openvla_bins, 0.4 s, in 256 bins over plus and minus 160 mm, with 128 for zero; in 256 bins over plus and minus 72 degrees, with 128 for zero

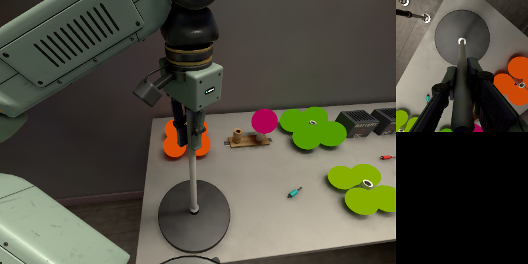R -12 12 350, 0 74 67, -66 -50 56, 14. Base. Head -6 42. Camera 565, 0 -74 -67

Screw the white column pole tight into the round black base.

128 128 128 128 128 128 59 128 128 128 128 128
